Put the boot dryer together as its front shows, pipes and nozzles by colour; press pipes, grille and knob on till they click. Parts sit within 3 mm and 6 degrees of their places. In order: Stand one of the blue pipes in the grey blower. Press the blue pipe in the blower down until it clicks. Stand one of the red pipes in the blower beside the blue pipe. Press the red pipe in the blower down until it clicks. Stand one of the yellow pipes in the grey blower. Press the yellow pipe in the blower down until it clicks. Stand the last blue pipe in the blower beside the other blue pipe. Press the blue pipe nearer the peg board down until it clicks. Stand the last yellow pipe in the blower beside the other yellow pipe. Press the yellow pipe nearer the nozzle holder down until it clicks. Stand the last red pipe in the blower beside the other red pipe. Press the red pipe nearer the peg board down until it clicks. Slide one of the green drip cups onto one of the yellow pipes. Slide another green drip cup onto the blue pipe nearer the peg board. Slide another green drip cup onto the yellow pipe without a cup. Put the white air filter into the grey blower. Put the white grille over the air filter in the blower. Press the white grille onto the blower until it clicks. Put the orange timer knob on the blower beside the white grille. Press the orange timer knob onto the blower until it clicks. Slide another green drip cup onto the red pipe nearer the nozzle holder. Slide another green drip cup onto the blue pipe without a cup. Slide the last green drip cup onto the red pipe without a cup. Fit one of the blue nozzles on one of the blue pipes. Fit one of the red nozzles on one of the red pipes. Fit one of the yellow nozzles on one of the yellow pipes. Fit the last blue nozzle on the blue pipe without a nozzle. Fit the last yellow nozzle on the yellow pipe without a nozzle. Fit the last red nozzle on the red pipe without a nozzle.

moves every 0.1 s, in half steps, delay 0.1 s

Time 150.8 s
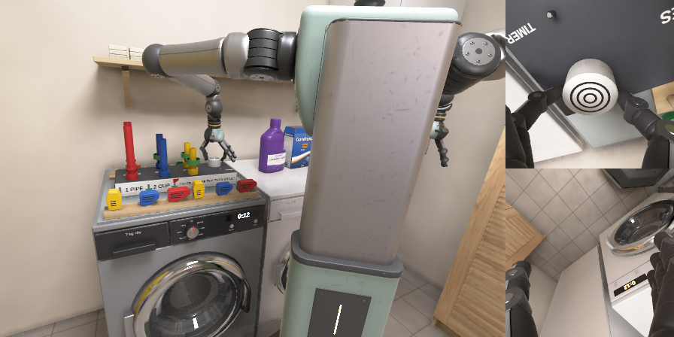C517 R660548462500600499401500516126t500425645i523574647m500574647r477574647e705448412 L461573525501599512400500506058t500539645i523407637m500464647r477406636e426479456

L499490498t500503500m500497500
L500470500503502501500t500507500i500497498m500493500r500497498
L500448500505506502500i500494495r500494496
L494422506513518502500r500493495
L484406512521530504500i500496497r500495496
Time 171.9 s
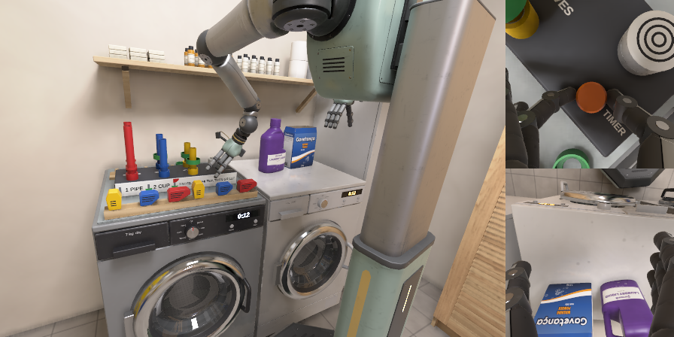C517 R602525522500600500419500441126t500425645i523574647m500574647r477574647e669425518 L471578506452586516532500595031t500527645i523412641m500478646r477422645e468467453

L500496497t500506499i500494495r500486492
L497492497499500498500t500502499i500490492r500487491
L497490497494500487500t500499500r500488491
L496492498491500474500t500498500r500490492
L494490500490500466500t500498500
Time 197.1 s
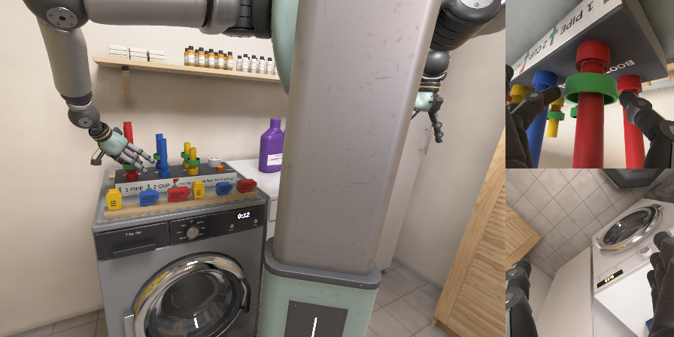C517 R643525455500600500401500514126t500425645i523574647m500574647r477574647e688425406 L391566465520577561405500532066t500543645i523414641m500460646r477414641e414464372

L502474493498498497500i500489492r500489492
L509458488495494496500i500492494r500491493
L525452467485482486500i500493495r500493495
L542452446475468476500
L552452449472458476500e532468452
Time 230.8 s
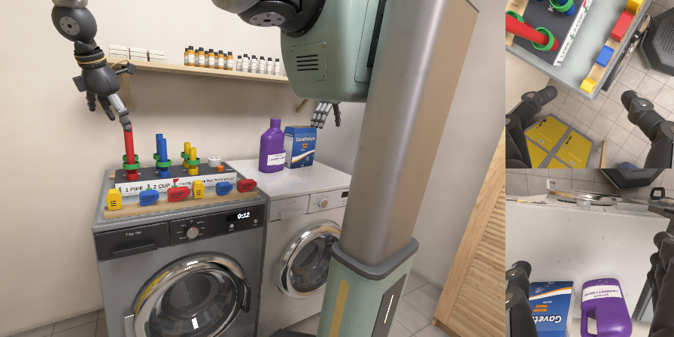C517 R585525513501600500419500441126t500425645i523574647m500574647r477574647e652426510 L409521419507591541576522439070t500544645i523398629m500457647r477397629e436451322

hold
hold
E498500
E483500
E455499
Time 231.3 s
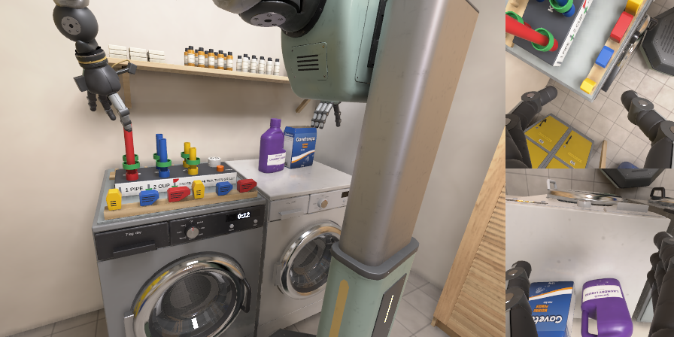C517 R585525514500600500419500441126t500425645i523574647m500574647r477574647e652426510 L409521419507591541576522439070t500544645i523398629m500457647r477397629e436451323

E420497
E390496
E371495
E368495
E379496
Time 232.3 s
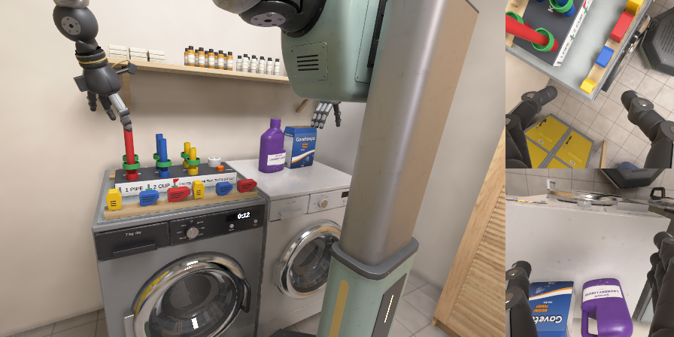C517 R585525514500600500419500441126t500425645i523574647m500574647r477574647e652426510 L410521419507591541576522439070t500544645i523398629m500457647r477397629e436451323

hold
hold
hold
L506518509493506507500t500499500m500501500
L510542518486510511500t500495500m500505500
L513566524480514514500t500492500m500508500
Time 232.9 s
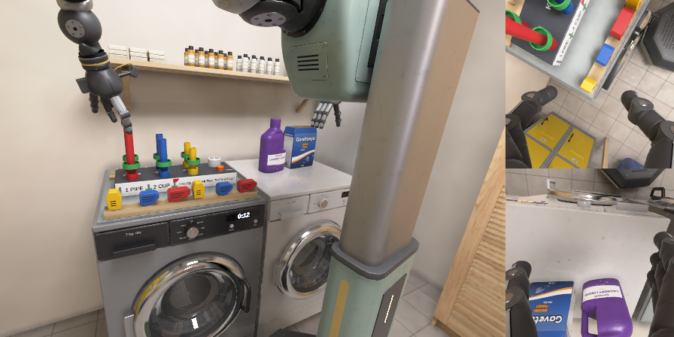C517 R585525513500600500419500441126t500425645i523574647m500574647r477574647e652426510 L410525421505593536573522435067t500543645i523398629m500458647r477397629e433452326

L512580527477516517500t500490500m500511500
L517586528476518518500t500497500i500501501m500505500r500502501
L520586528474518517500i500499500m500501500r500501500
L521584527474520517500t500498500m500502500r500499500
L521584527472522517500i500501500m500503500
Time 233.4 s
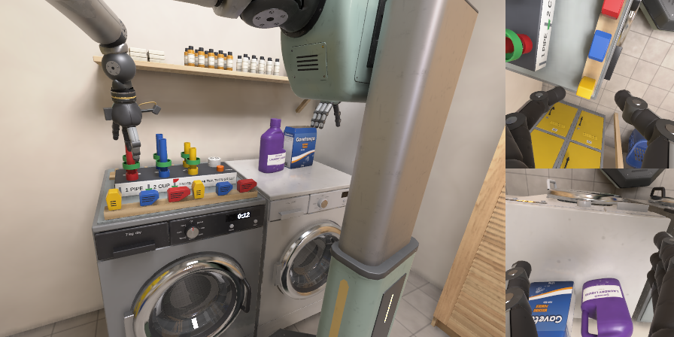C517 R585525514501600500419500441126t500425645i523574647m500574647r477574647e652426510 L413546428496599516560516421053t500537645i523397629m500466647r477399630e424457343

L520586526473520515500t500494499i500503503m500509499r500501502e476540610
L517586523473518512500t500498500i500499499m500501500r500500501e485538610
L513578516477516511500t500499500i500496496e494536590
L508564509484512507500i500497497
L504536501493506504500i500497497m500499500r500499499
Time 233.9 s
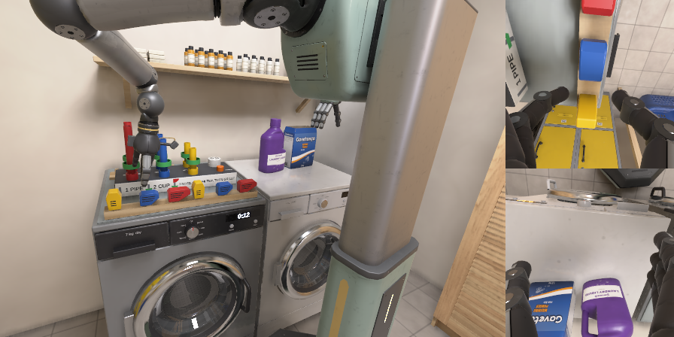C517 R585526514500600500419500441126t500425645i523574647m500574647r477574647e652425510 L417570434485599494544501410047t500534645i523400631m500469647r477398630e419468370

L503510497i500496497
hold
Li500498498
L500498500
hold
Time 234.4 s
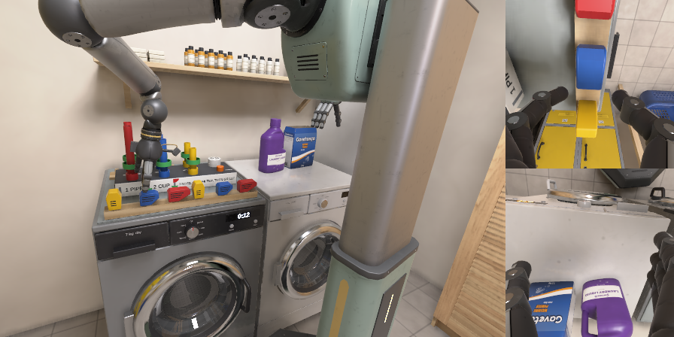C517 R585525513500600500419500441126t500425645i523574647m500574647r477574647e653426510 L417573434484598493543500410047t500534645i523397629m500469647r477399630e419470374

L503508503t500497500m500503500r500499499
L506524503500498500500t500495500m500505500
L508534503m500505500
L507532504500498500500t500495500m500505500
L506526503t500495500m500505500r500498498
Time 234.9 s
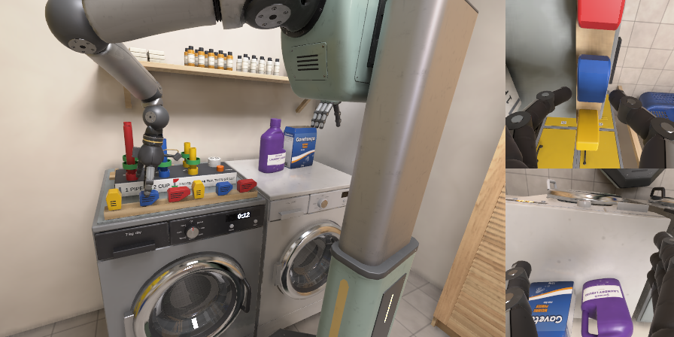C517 R585525514500600500419500441126t500425645i523574647m500574647r477574647e653426510 L418578435484598492544500410039t500530645i523398629m500473647r477399631e420473376

L503516500t500495500m500505500
L501508499t500495500m500505500
Lt500501500m500505500
Lt500491498i500502502m500513496r500499499
Lt500481494i500506505m500526489r500502501
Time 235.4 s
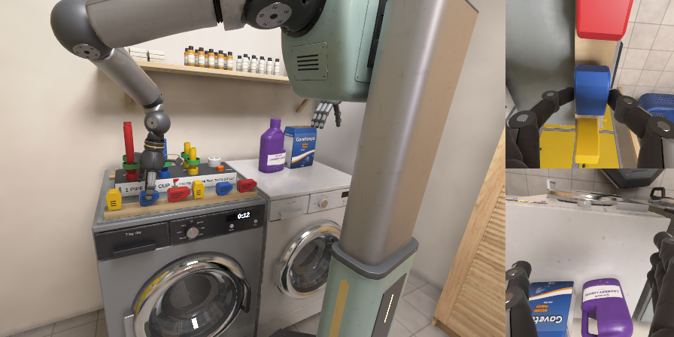C517 R585525514500600500419500441126t500425645i523574647m500574647r477574647e653426510 L419581435484598492544500410031t500527645i523398629m500478647r477400631e420475377

Lt500473489m500535481r500505504
Li500506505r500506505
L501496499t500474489i500506505m500536482r500505503
L501492499i500506505r500503502
L501484499i500507505r500502502
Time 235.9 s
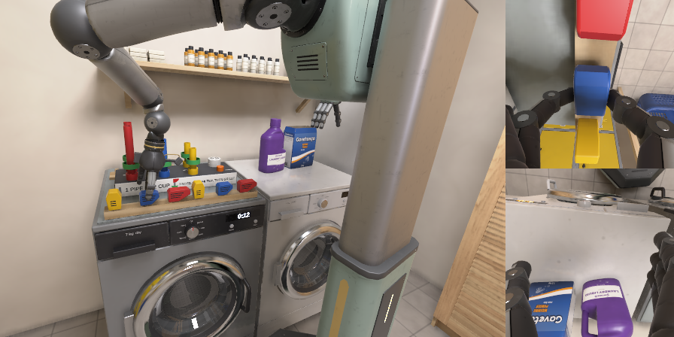C517 R585525514500600500419500441126t500425645i523574647m500574647r477574647e653426510 L419581435484598492544500410027t500524644i523405636m500479646r477409639e420475377

L501476499i500504503m500536481r500506503
L501468499r500504502
L501462499i500501501r500501500
L500450500501504499500
L501436504504512496500e492458486
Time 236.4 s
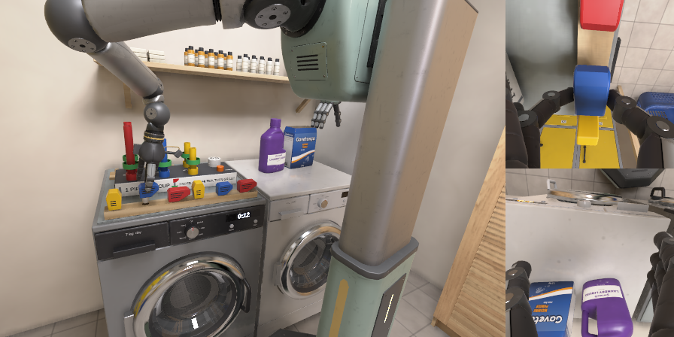C517 R585525514500600500419500441126t500425645i523574647m500574647r477574647e653426510 L419574435484599493544500410027t500524644i523411640m500479646r477417644e420472376

L501418513509524492500e490442476
L500408520513534490500e495448466
L498402530514544492500
L495406541514550492500
L491414554513552493500
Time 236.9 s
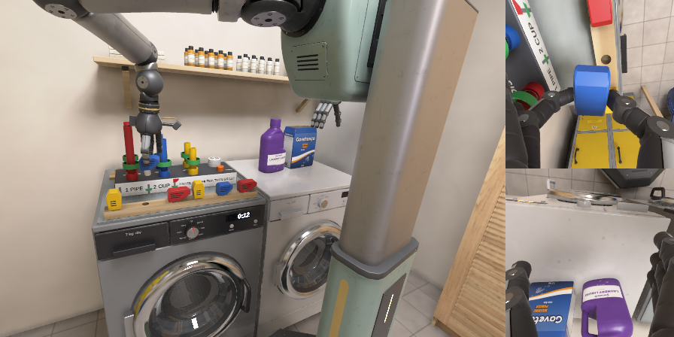C517 R585525514500600500419500441126t500425645i523574647m500574647r477574647e653426510 L419550441491599507515508401027t500524644i523411640m500479646r477417644e418460368

L485424565511556497500e496462524
Re494494503 L482434576510558502500e495460544
L479444585508558503500e497468557
L478454589507558504500e501466572
L477460590504556507500e505466585
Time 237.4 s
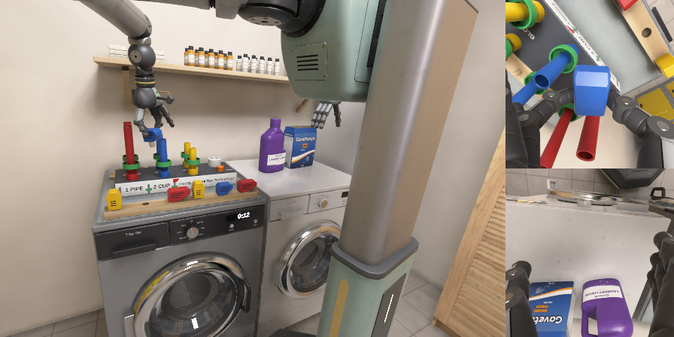C517 R585526514501600500419500441126t500425645i523574647m500574647r477574647e652425510 L414532462499598518463517409027t500524644i523411640m500479646r477417644e417451374

L475468595504556510500e510470593
L476478596503554511500
L479480599500552514500
L484486600498552516500
L494494590494544517500
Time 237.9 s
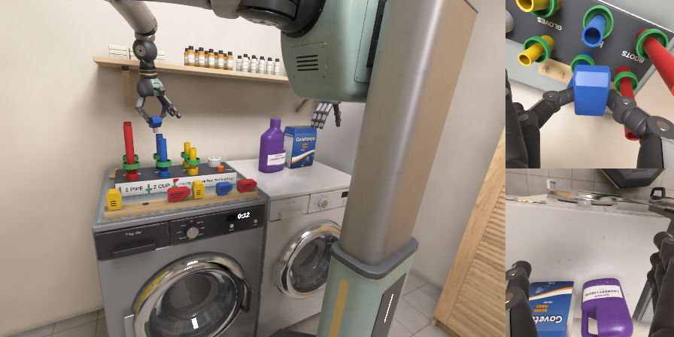C517 R585525514501600500419500441126t500425645i523574647m500574647r477574647e653426510 L408525488500598520422512439027t500524644i523411640m500479646r477417644e421444399

L504506572491532520500
L508510545493518515500
L505506517497508508500
hold
hold
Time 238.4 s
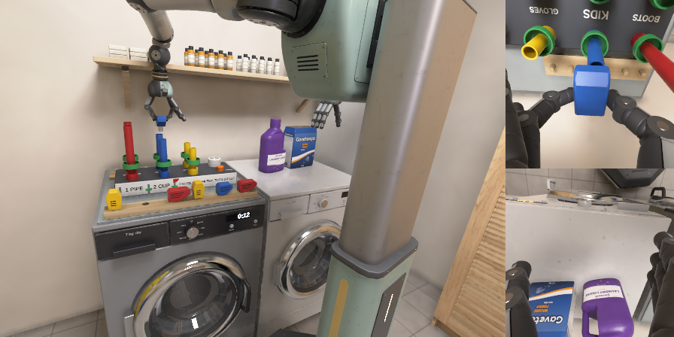C517 R585526514500600500419500441126t500425645i523574647m500574647r477574647e653426510 L408527503492599515410499457027t500524644i523411640m500479646r477417644e430442421

hold
hold
hold
L501500499
L500500497
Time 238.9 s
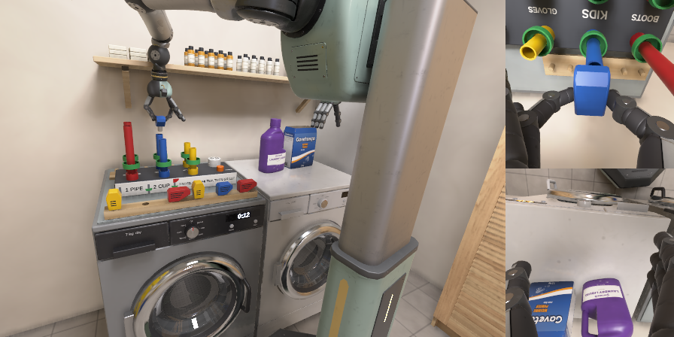C517 R585525514500600500419500441126t500425645i523574647m500574647r477574647e653426510 L408527502492599515410500457027t500524644i523411640m500479646r477417644e430442421

hold
hold
L499502487503502500500
L496504482504504499500
L496508484
L500512492
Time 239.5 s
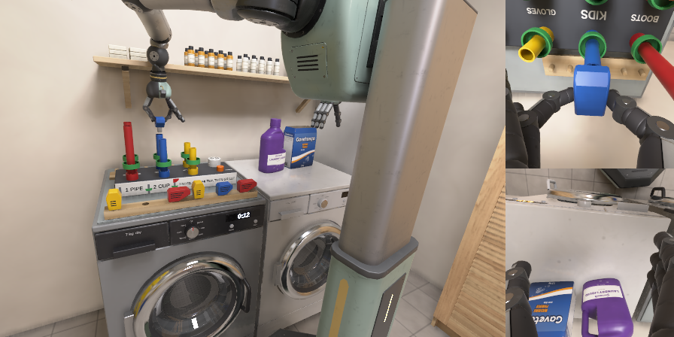C517 R585526514500600500419500441126t500425645i523574647m500574647r477574647e653426510 L408528501493598517409500458027t500524644i523411640m500479646r477417644e428443418

L503518497
L501522499
L500524497
L501524496
L500516497
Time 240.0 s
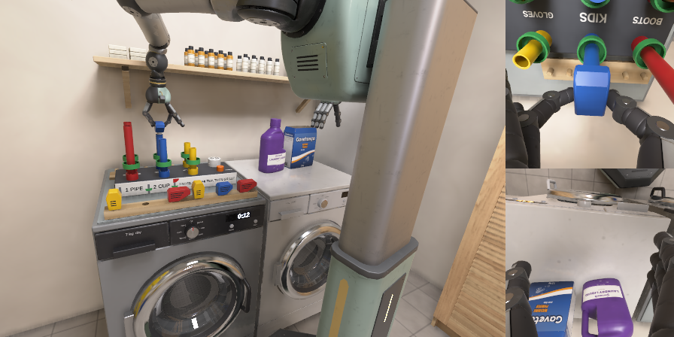C517 R585526514500600500419500441126t500425645i523574647m500574647r477574647e653426510 L407533500493598517409501458027t500524644i523411640m500479646r477417644e428446418

L500508497
L500504497
hold
hold
Lt500481493m500529487r500495497
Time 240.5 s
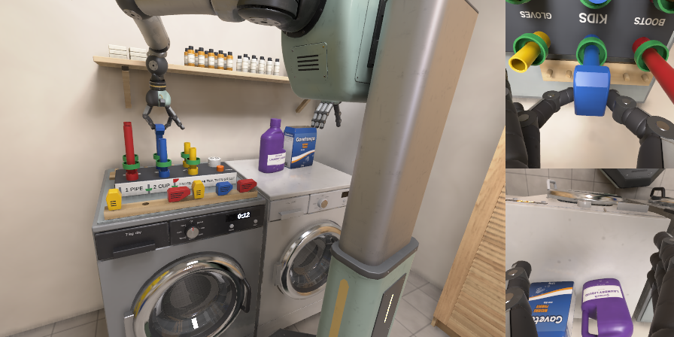C517 R585525514500600500419500441126t500425645i523574647m500574647r477574647e653426510 L407536501493598517409501458027t500524644i523411640m500479646r477417644e428447418

L500504497500498500500t500493498m500510497r500498499
L501504496500500500500t500501500m500500501r500501500
Lm500499500r500501501
L500504497t500501500
Lr500502502
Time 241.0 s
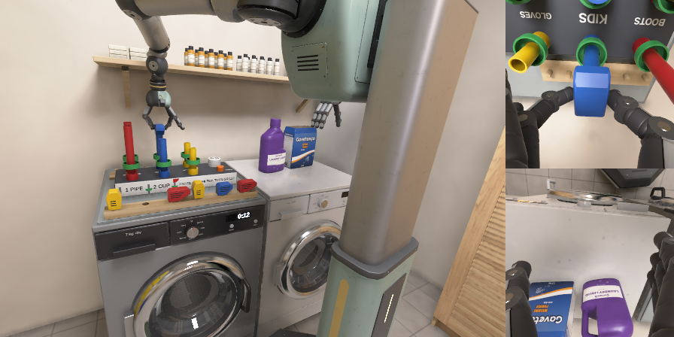C517 R585525514500600500419500441126t500425645i523574647m500574647r477574647e653426510 L407536501493598517409501458032t500526645i523411640m500477647r477417644e428447418

Lt500503500i500497498m500496500r500496498
Lt500507500i500493495m500492500r500491494
L501494496t500510500i500490493m500491500r500490493
L501488496t500506500i500492493m500495500r500486490
L501470496501500501500t500502500i500493494r500489492
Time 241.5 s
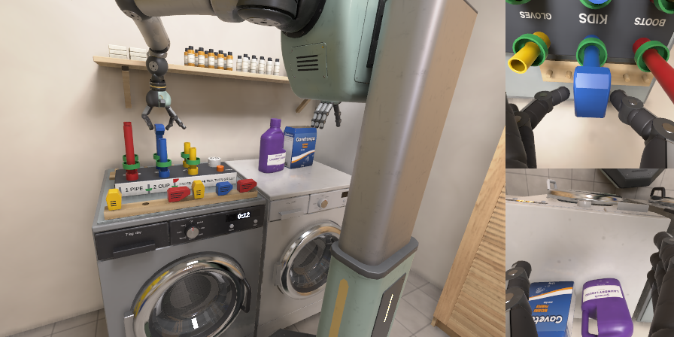C517 R585525514500600500419500441126t500425645i523574647m500574647r477574647e653426510 L407536501493598517409501458046t500533645i523405635m500469647r477412640e428447418

L509454492503496500500i500493494e497470489
L529452466506478500500i500493494r500496496e481476455
L549464435510458499500i500496496r500496496e467488420
L553488411511446497500i500498498
L549510401509438494500r500497498
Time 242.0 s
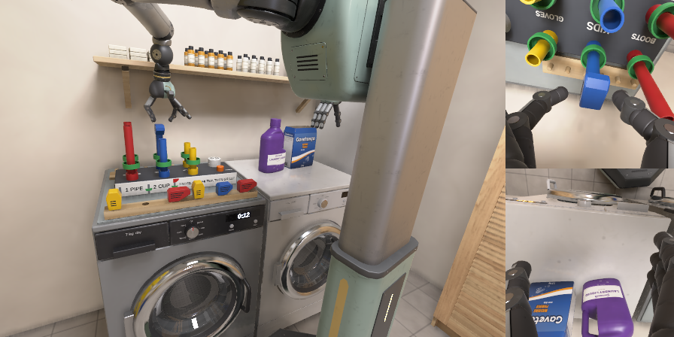C517 R585526514500600500419500441126t500425645i523574647m500574647r477574647e653426510 L414526492489597521420503440048t500534645i523398630m500469647r477403634e424442407

L542526400507436490500
L539534403506436489500r500496497
L538542404504436490500r500496496e491518442
L536546408503436492500e495506455
L535552413502438490500r500497497e497510466
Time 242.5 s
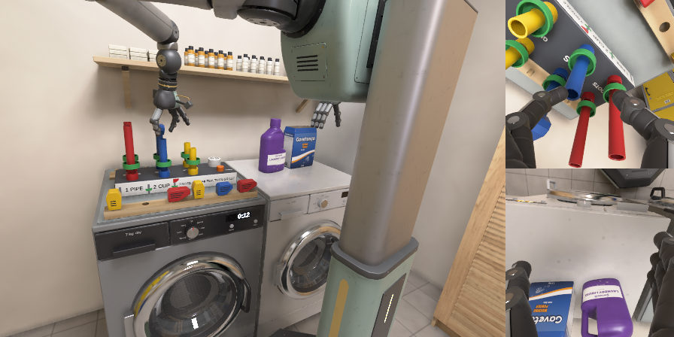C517 R585525514500600500419500441126t500425645i523574647m500574647r477574647e653426510 L425535465484597518468512406047t500534645i523398629m500469647r477400632e418448385

L535560418500438492500
L533572428496440493500
L532582441492444494500
L527594459487450496500
L524598473486458497500e508548557
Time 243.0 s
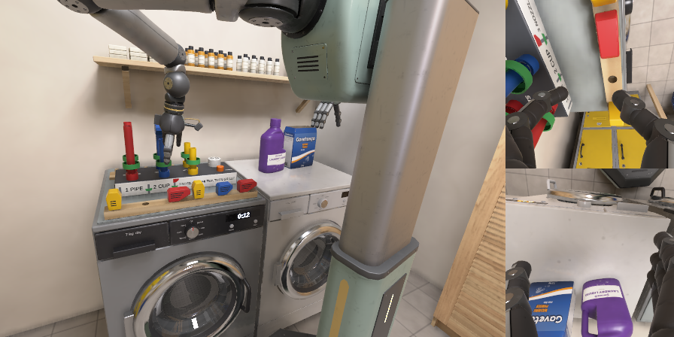C517 R585525514500600500419500441126t500425645i523574647m500574647r477574647e653426510 L433555446483598505523509403047t500534645i523398629m500469647r477400632e418455381

L519592487487468498500r500496496e511542559
L514578497490478498500
L509548497494490500500
hold
hold
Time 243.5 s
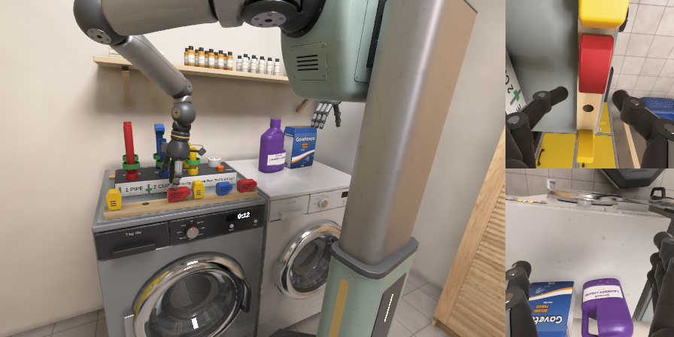C517 R585526514500600500419500441126t500425645i523574647m500574647r477574647e653426510 L437574444484598492544500410047t500534645i523398629m500469647r477400632e420466394

hold
hold
hold
L500498500
L500498500
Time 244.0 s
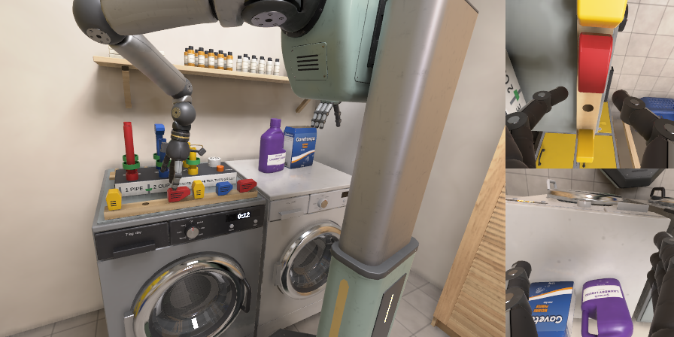C517 R585525514500600500419500441126t500425645i523574647m500574647r477574647e653426510 L437574444484599493544500410047t500534645i523398629m500469647r477400632e420466393

hold
hold
L501516496t500499500m500502500r500497497
L501534496500498500500t500496500m500505500
L501538496m500505500
L503530497t500496500m500505500
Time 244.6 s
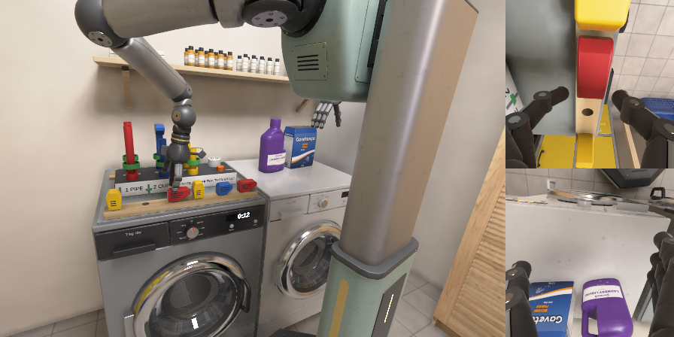C517 R585525514500600500419500441126t500425645i523574647m500574647r477574647e653426510 L437578444484598492544500410045t500533645i523398629m500470647r477401632e421468394

L503520497t500496500m500505500
L503512497t500496500m500505500
L500506497t500496500m500505500
Lt500496500m500505500
Lt500500501m500501500
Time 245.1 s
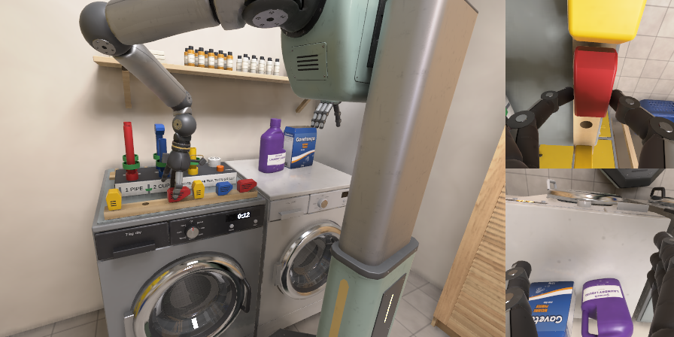C517 R585525514500600500419500441126t500425645i523574647m500574647r477574647e653426510 L437583444485599492544500410031t500527645i523398629m500478647r477401632e421471395

Lt500491498i500503502m500515495r500498498
Lt500482493i500506505m500528487r500501501
L500498497t500475490i500506505m500536481r500504503
L500494497i500506505r500505504
L501488499t500475490i500506505m500536481r500506504
L501480499i500507505r500506504
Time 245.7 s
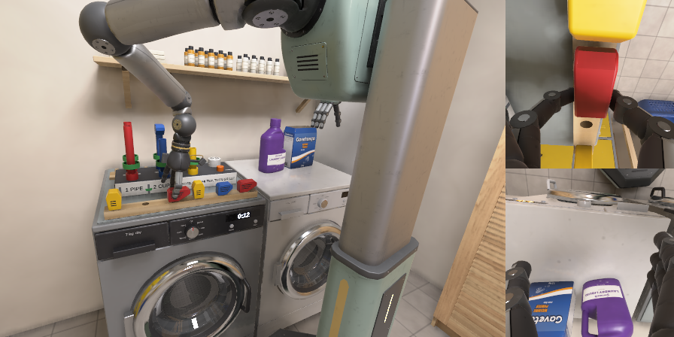C517 R585525514500600500419500441126t500425645i523574647m500574647r477574647e653426510 L437583444485599492544500410027t500525644i523404634m500480646r477405636e421471395

L500472497i500507504r500505503
L501466499i500507504r500506504
L499460499i500507504r500506504e494474497
L490446496500508500500i500507504r500505503
L480430491500518500500i500507504r500502501
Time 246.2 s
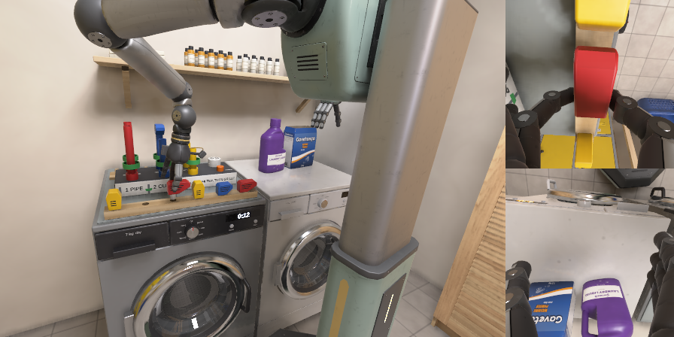C517 R585525514500600500419500441126t500425645i523574647m500574647r477574647e653426510 L437575444484599493544500410027t500525644i523414641m500480646r477414641e420466393

L468418490501528499500
L459410490501534499500i500503501r500501500e489432455
L455408491501540499500e495428455
L455406500501544499500i500502500r500502501
L457410511501550499500r500503501
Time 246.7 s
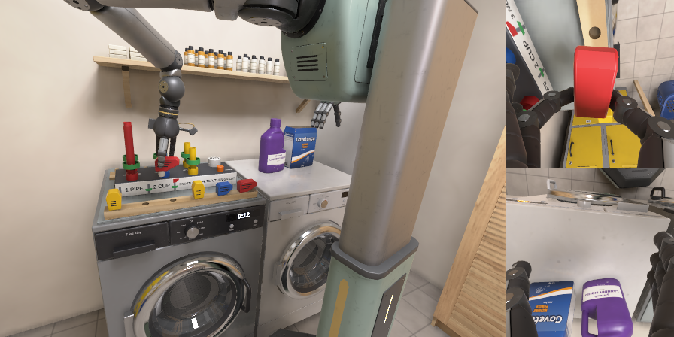C517 R585525514500600500419500441126t500425645i523574647m500574647r477574647e653426510 L428553442484599499518502402027t500525644i523421645m500480646r477417643e418451381

L457412528501556499500e504446482
L460424548500558497500r500503501e506446511
L461434569500560497500r500503501
L458450575499558499500
L451456576500558500500
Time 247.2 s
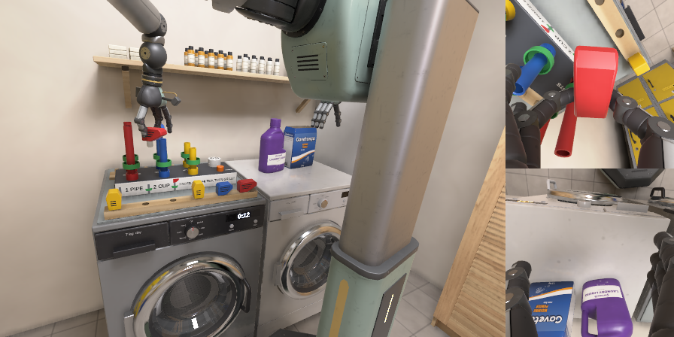C517 R585525513500600500419500441126t500425645i523574647m500574647r477574647e652426510 L417531452488599507467503406027t500525644i523423645m500480646r477421644e418439378

L444458572500556503500
L436458569501554504500e514472562
L432460564501552504500
L432460559501550504500
L439468549501544504500
